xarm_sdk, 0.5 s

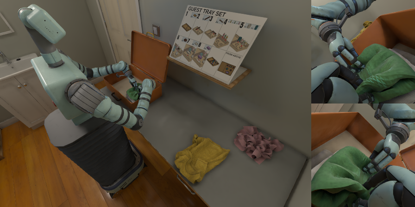R 420 -6 73, -1 12 -99, 18 98 12, 1, tips 13 34 103, 18 49 106, 0 47 105. L 425 96 71, -2 -21 -98, -9 97 -20, 0, tips 16 -37 102, 18 -50 106, 7 -47 105. Base. Camera -15 -752 836, 42 55 -72, 75 -66 -7
right.set_servo_cartesian([420.4, -5.8, 72.7, 173.3, -2.0, 170.0])
right.set_gripper_position(10)
right.move_thumb(13.4, 34.1, 103.3)
right.move_index(17.5, 48.5, 105.6)
right.move_middle(0.3, 46.8, 105.0)
left.set_servo_cartesian([425.3, 96.0, 71.2, -168.2, -2.1, -175.1])
left.set_gripper_position(0)
left.move_thumb(16.1, -37.3, 102.3)
left.move_index(18.0, -49.7, 106.1)
left.move_middle(7.4, -47.0, 105.5)
base.move(0.0, 0.0, 0.0)

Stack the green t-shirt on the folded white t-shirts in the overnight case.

right.set_servo_cartesian([419.7, -5.5, 66.5, 173.4, -1.2, 170.1])
right.set_gripper_position(0)
right.move_thumb(17.4, 65.1, 85.3)
right.move_index(16.0, 23.5, 93.1)
right.move_middle(4.4, 34.5, 98.8)
left.set_servo_cartesian([425.0, 96.6, 65.3, -168.3, -1.4, -175.1])
left.move_thumb(17.6, -64.3, 85.8)
left.move_index(16.0, -23.7, 92.6)
left.move_middle(4.4, -34.8, 98.8)
